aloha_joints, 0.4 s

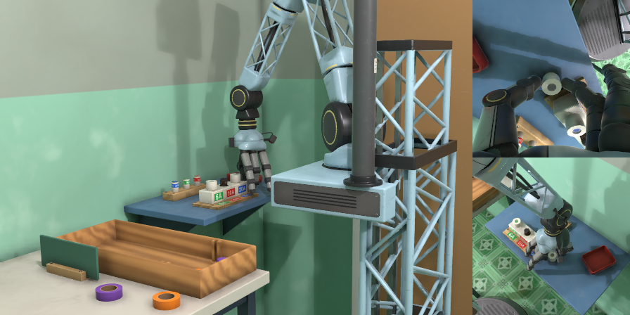R joints 40 23 24 133 -16 31 -149, 486 -138 32, -5 3 -100, -83 56 6, 34, tips 0 -30 175, 30 96 176, 0 28 178, -30 95 176. Torso joints 462. Base. Camera -644 1536 444, 57 -81 -16, -82 -57 -2
[0.693, 0.397, 0.420, 2.314, -0.280, 0.535, -2.599, 0.23, 0.000, -0.030, 0.175, 0.030, 0.096, 0.176, 0.000, 0.028, 0.178, -0.030, 0.095, 0.176, 0.462, 0.000, 0.000, 0.000]

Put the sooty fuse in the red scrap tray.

[0.713, 0.367, 0.441, 2.310, -0.256, 0.568, -2.620, 0.29, 0.000, -0.034, 0.175, 0.030, 0.121, 0.160, 0.000, 0.033, 0.178, -0.030, 0.120, 0.161, 0.462, 0.000, 0.000, 0.000]
